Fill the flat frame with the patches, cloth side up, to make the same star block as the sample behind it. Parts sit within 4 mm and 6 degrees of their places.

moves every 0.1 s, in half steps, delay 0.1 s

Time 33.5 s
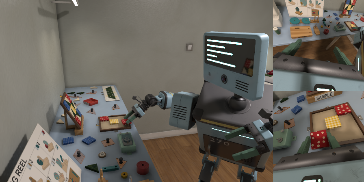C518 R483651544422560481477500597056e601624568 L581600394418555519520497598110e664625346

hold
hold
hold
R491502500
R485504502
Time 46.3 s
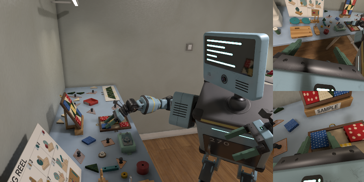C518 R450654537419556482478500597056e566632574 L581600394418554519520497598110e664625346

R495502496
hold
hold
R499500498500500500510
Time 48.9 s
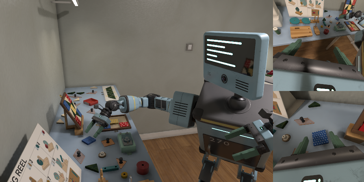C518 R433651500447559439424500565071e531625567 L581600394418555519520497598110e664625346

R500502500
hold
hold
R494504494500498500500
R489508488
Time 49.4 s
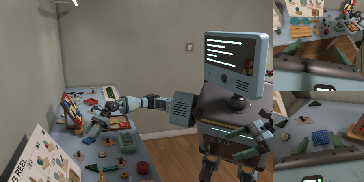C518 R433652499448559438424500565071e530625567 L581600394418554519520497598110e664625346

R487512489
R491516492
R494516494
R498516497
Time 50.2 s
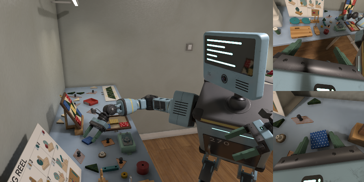C518 R430657497448559438423500564071e528626565 L581600394418554519520497598110e664625346

hold
hold
hold
hold
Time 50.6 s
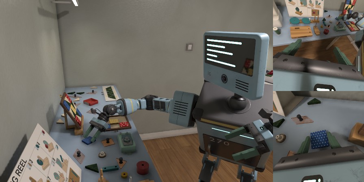C518 R430657497448559438423500564056e528626565 L581600394418554519520497598110e664625346

hold
R500490500500500500495
R502476503
R508462514500506500500
R519456529499512498500
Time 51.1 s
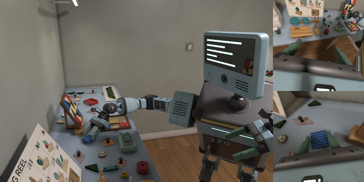C518 R431652498447559439424500565056e529625566 L581600394418555519520497598110e664625346

R532460553500516500500
R544470574500518500500
R553482585500518500500e587494531
R555492588500520500500e591496526
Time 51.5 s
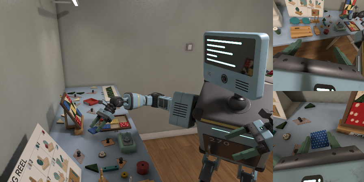C518 R440645513439559446434500575056e544623572 L581600394418554519520497598110e664625346

R555498588500520500500
R553500589500520500500
R554500591500520500500
R556500590500520500500
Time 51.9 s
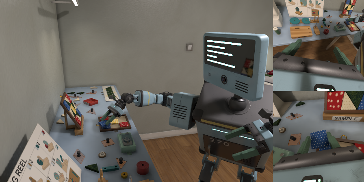C518 R452645533432559457446500584056e564624575 L581600394418554519520497598110e664625346

R556500590499522498500
R554500591499522498500
R554502591500520500500
R553504589500520500500
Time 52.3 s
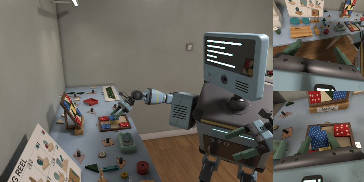C518 R465645553426559468460500592056e582625574 L581600394418554519520497598110e664625346

R550508584500520500500
R546512577500518500500
R537518562500516500500
R527522547502512499500
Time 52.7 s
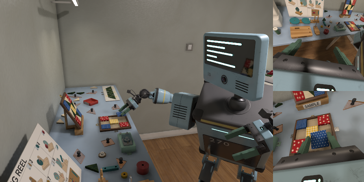C518 R475647570422559478473500596056e593627570 L581600394418554519520497598110e664625346

R516520528502508499500
R508514514
R503508505500502500500
hold
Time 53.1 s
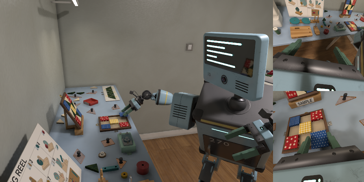C518 R477651574421559482477500597056e596628569 L581600394418554519520497598110e664625346

hold
hold
R492500498
R483502494
R478504494
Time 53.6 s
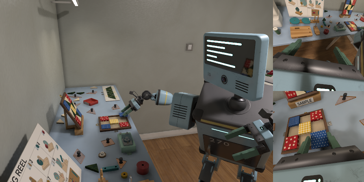C518 R475651573421559482477500597056e594628570 L581600394418554519520497598110e664625346

R481504495
R487502498
R492502498
R497504499
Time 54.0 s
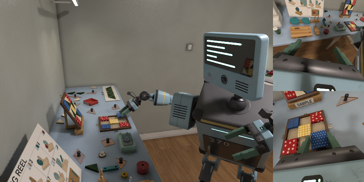C518 R472652572421559482477500597056e591628571 L581600394418554519520497598110e664625346

R500508500
R500510500
R500510500
R500510500
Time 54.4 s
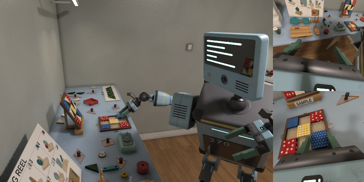C518 R472654572421559482477500597056e591629570 L581600394418554519520497598110e664625346

R500508500
R502504503
R505502504
R505500504
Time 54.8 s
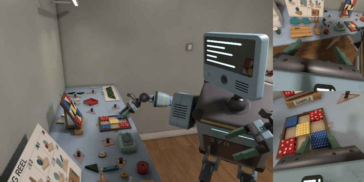C518 R473655573421559482477500597056e592630570 L581600394418554519520497598110e664625346

hold
R501500502500500500500
hold
R500500500500500500510
R500500500500500500509
hold
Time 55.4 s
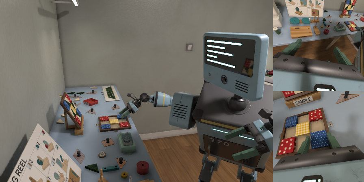C518 R473655573421559482478500597065e592630570 L581600394418554519520497598110e664625346

hold
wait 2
R500488500
R498474497
R489464481500502500500
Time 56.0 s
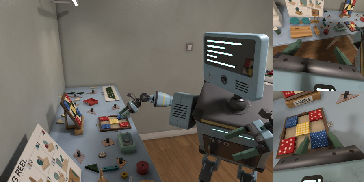C518 R473653573421559482478500597065e592628571 L581600394418554519520497598110e664625346

R475462461e479476512
R459468440500504500500e465478515
R447480422500504500500
R442492411500504500500
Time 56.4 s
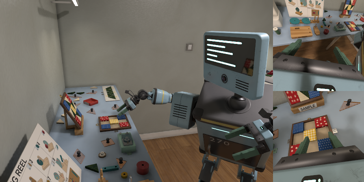C518 R466646563421559484480500598065e584623574 L581600394418555519520497598110e664625346

R440496410498506501503
R440500410498506501500
R439500408500504500500
R440500410500506500500
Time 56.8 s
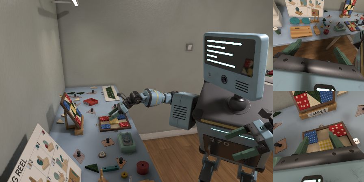C518 R452645543420558487484500599068e566624576 L581600394418554519520497598110e664625346

R440500410
R440500410498506501500
R438500411500506500500e394506475
R439500413500506500500e392492467
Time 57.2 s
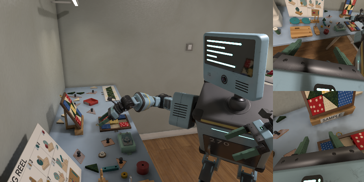C518 R439645523419558490488500599068e543628571 L581600394418555519520497598110e664625346

R441500412500506500500e395488461
R440500410500506500500e398488454
R438500411500504500500e401478448
R438502411500504500500e404468440
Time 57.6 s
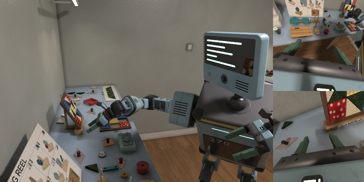C518 R425645504419558494493500600068e520624561 L581600394418555519520497598110e664625346

R440502410500506500500e411464436
R440500410501506502500e416460428
R441500412501506502500e420452421
R441502412500506500500e428448414
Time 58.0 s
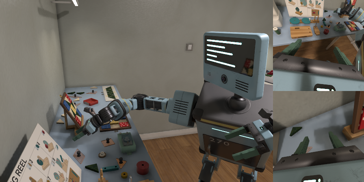C518 R412645484418557498497500600068e501615545 L581600394418555519520497598110e664625346

R441506412e436448408
R442510418500504500500
R449516426500506500500
R459522440
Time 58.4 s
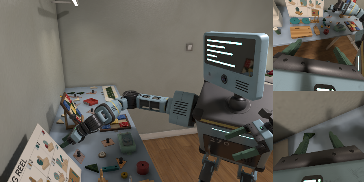C518 R399646465418557501501500600068e489604524 L581600394418555519520497598110e664625346

R471526457500502500500
R484524477
R491518489
R496510498
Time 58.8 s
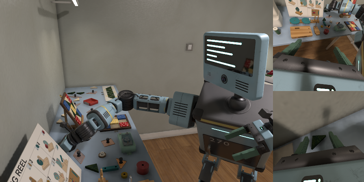C518 R393651457418557502503500600068e486602514 L581600394418555519520497598110e664625346

hold
hold
hold
R488504500500502500500
R479506500500504500500
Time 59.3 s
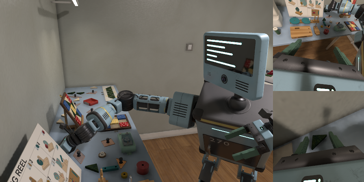C518 R393652457418557502503500600068e485602513 L581600394418554519520497598110e664625346

R479508500500504500500
R485510502
R491514500500502500500
R496516500
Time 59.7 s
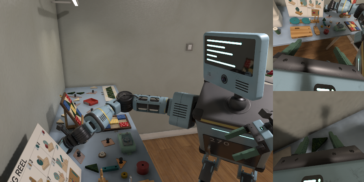C518 R389654457418557504505500600068e485603509 L581600394418554519520497598110e664625346

R498512501
R500506500
hold
hold
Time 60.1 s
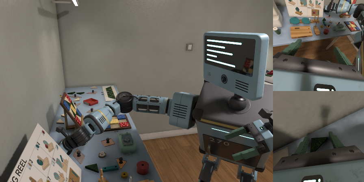C518 R388656457418557505506500600068e484603508 L581600394418554519520497598110e664625346

R500500500500500500480
hold
hold
hold
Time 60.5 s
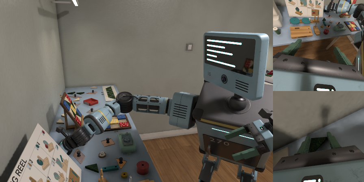C518 R388656457418557505506500600053e484603508 L581600394418554519520497598110e664625346

hold
hold
R501488502
R502474503500500500495
R508462514500498500500
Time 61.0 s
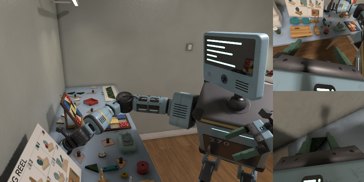C518 R388654457418557505505500600052e485602509 L581600394418555519520497598110e664625346

R518456527500494500504
R530458549500492500500
R542468570500492500500
R549482582498492501500
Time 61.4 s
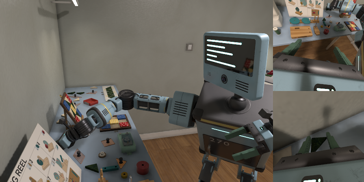C518 R394645465418557501501500600051e490605526 L581600394418554519520497598110e664625346

R551492586500492500500
R552496588500492500500e564556597
R554500587500492500500e571552588
R553500589501492502500e574548578
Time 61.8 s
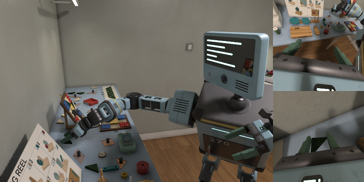C518 R405644484418557496495500600051e503617547 L581600394418554519520497598110e664625346

R552500588500490500500e579546570
R552500588500490500500e581538562
R552500588500492500500
R551500586500492500500
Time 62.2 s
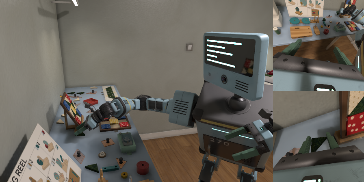C518 R417644503418557490488500599051e521626561 L581600394418554519520497598110e664625346

R551500586500492500500
R552500588500492500500e590508541
R552500588500492500500e590500536
R552498588500492500500e589496530
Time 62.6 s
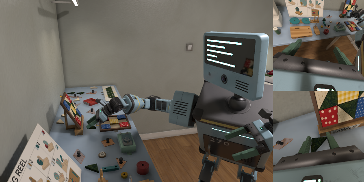C518 R428644523419557485482500598051e540628570 L581600394418554519520497598110e664625346

R552500588500492500500e587496524
R551500586500490500500e584494519
R552500588500490500500e581492514
R552502588500492500500
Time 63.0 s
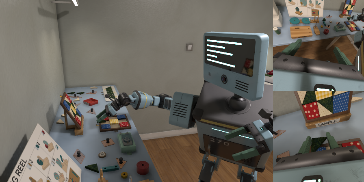C518 R440644542420557479475500597051e559627574 L581600394418554519520497598110e664625346

R551504586500492500500
R547508582501492502500
R543514575500492500500
R535520561500494500500
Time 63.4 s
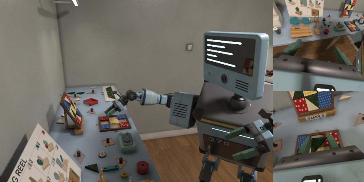C518 R451645560422556474469500595051e571629574 L581600394418554519520497598110e664625346

R527522544502496499500
R515520526
R507516512500498500500
hold
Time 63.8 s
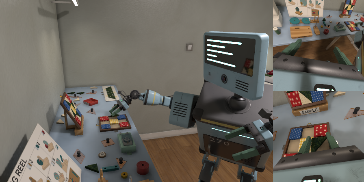C518 R456649568423557472466500594051e574632573 L581600394418554519520497598110e664625346

hold
R500500500
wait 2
R492504498
R484506496
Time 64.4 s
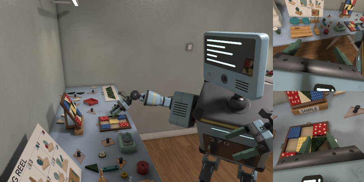C518 R456650569423557472466500594051e574633573 L581600394418554519520497598110e664625346

R481508495
R484508496
R488504495500498500500
R494502497
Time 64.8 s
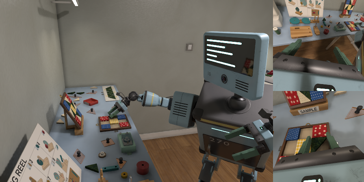C518 R452652568423557471465500594051e570633573 L581600394418554519520497598110e664625346

R497504499
R500508500
R500508500
R500506500
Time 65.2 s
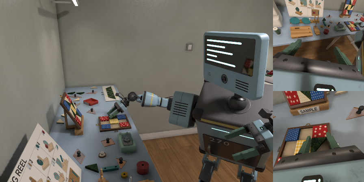C518 R452653567423557471465500594051e570634573 L581600394418554519520497598110e664625346

R500504500
hold
R499502498
R498500497
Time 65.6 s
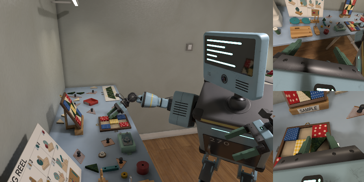C518 R452654567423557471465500594051e570634573 L581600394418554519520497598110e664625346

R498500497
hold
hold
hold
R500500500500500500511
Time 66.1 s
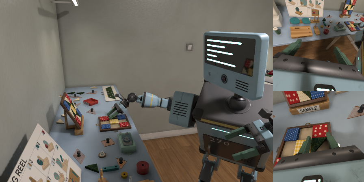C518 R452654567423557471465500594051e570634573 L581600394418554519520497598110e664625346

hold
hold
hold
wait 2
R500490500
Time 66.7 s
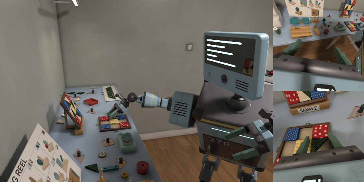C518 R451654567423557471465500594062e570634573 L581600394418554519520497598110e664625346

R499480498500500500497
R495468496
R490460494500498500495
R477454488500496500500
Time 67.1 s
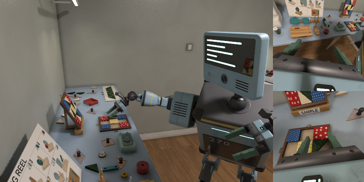C518 R451649566423557471465500593054e568630574 L581600394418554519520497598110e664625346

R466456480500496500500e459482505
R463466480
R470478483500498500500
R479486487
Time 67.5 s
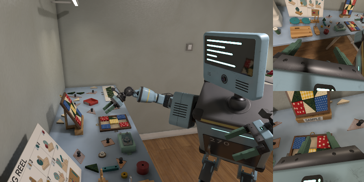C518 R444640562424557469462500593054e560627575 L581600394418555519520497598110e664625346

R486494492500498500500
hold
R497500499
hold
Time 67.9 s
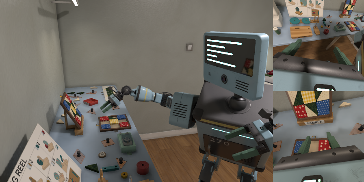C518 R441639561424557468461500592054e558626575 L581600394418554519520497598110e664625346

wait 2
B499499500
B497496500
B495494500
B493491500
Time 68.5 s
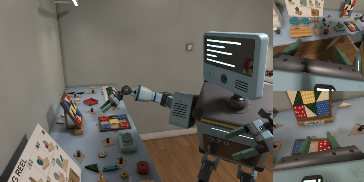C518 R441639563424557468461500592054e557626576 L580600395418554519520497598110e663625347

B490489500
B488487500
B487484500
B485482500
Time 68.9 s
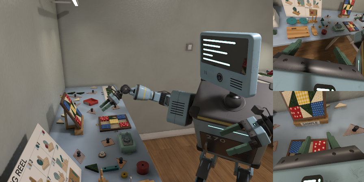C518 R439639570424557468461500592054e555626584 L578600402418554519520497598110e661625355

B483480500
B481478500
B479476500
B478473500
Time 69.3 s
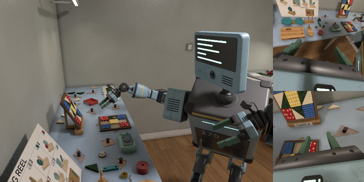C518 R435639582424557468461500592054e552626596 L575600414418554519520497598110e657625367

B477471500
B475470500
B473469500
B472467500
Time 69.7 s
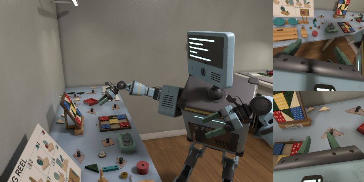C518 R429639598424557468461500592054e546626612 L569600431418554519520497598110e652625383

B471466500
B470465500
B469464500
B468462500
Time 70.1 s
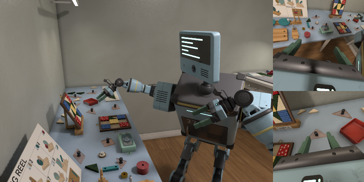C518 R423639617424557468461500592054e540626631 L563600450418554519520497598110e646625402

B468461500
B467461500
B467461500
B467461500
